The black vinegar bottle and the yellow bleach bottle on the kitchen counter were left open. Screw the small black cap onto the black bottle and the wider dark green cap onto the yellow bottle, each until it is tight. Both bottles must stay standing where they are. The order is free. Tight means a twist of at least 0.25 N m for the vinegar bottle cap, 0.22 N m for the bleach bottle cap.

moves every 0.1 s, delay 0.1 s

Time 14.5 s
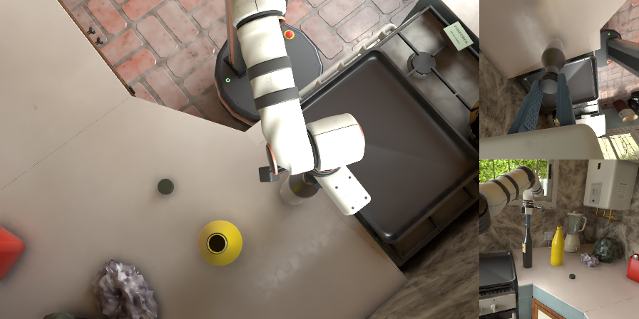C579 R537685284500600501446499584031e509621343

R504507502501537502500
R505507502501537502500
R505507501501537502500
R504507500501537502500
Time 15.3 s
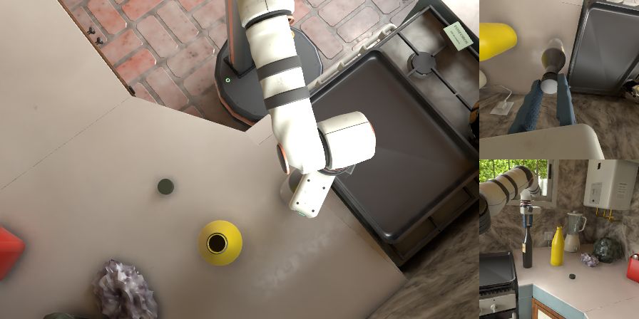C579 R541686284501600500549499587031e511620343

hold
R500507501501501501500
hold
hold
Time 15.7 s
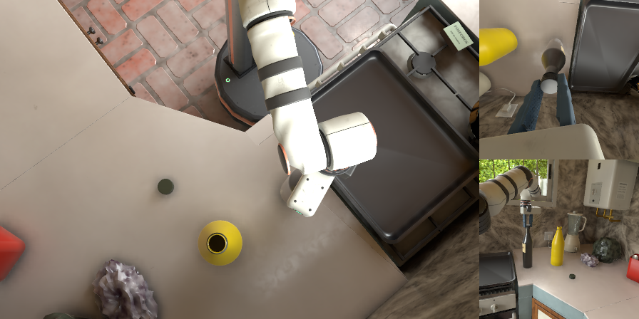C579 R541686284501600501551499586031e511620343

R499504501500500501500
R499501501500500501516
R500500501500500501500
hold
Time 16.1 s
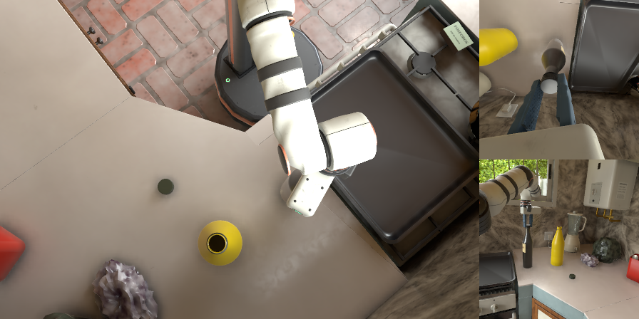C579 R541686284501600501551499586031e511620343

hold
R500499503499499500500
R501499504499494500500
R500499505500487500500
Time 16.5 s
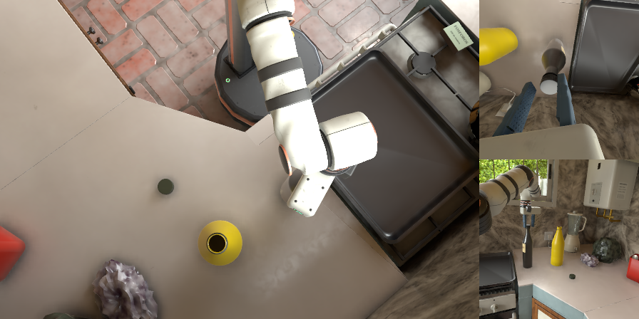C579 R541686285500600500550500587047e511619343

R498499506500478500500
R496499505500471500500
R495499503500467500500
R494500503500467500500
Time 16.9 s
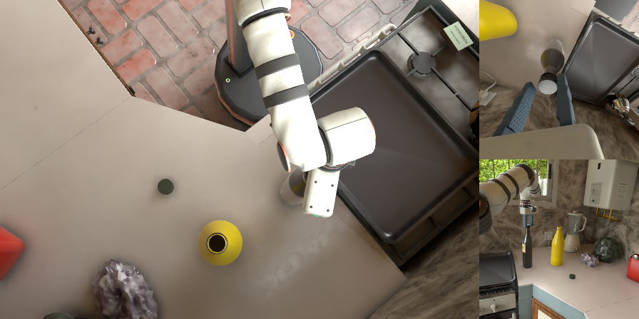C579 R540686286500600500515500599047e509618344

R494500502500467500500
R494499500500467500500
R494498499499467499500
R495499499500467499500
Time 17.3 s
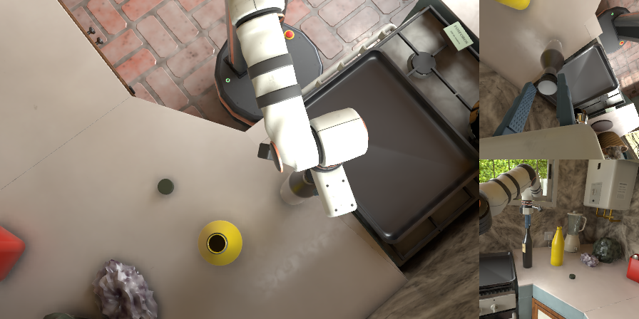C579 R537686286499600500464499593047e508619344

R495500499500467500500
R496500498500466500500
R497499497500466500500
R498499496500468500500
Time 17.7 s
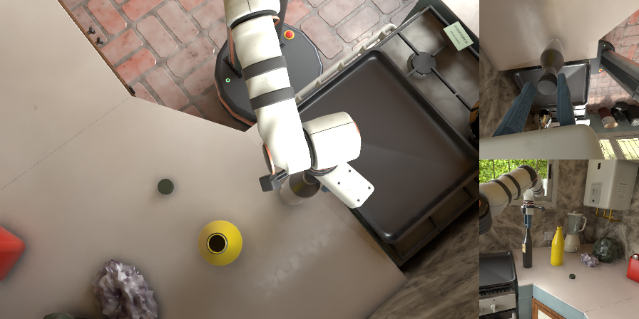C579 R535686284500600500422500563047e507619344

R500500497500476500500
R502499498500484500460
R502499500500492500460
R501500502500498500460
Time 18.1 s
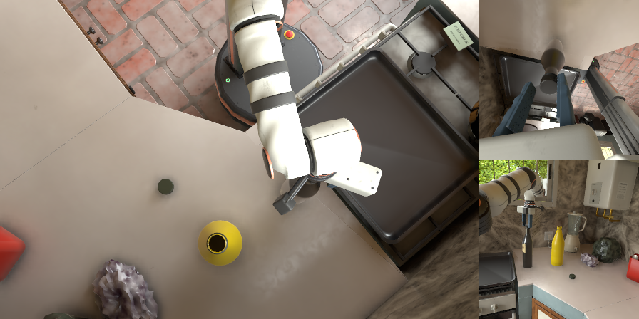C579 R535686282499600500406499534047e508621343

R500499502500500499460
R499499502500501499469
hold
hold
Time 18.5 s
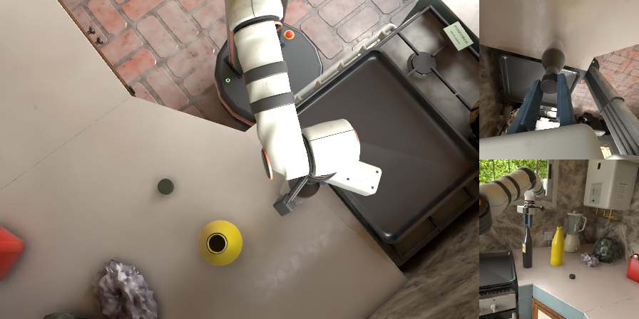C579 R535686282500600501406500534031e508621343

R501502502500502501500
R501504502500505501500
R501505502501510501500
R500506502501517501500
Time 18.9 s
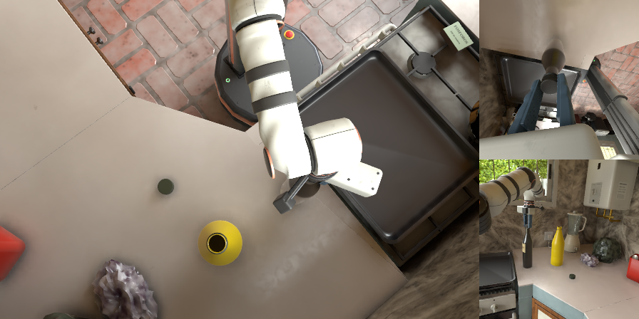C579 R535686282500600500408499539031e509621343

R501507503501527501500
R502508504501534501500
R502509503502533501500
R502510502502529502500
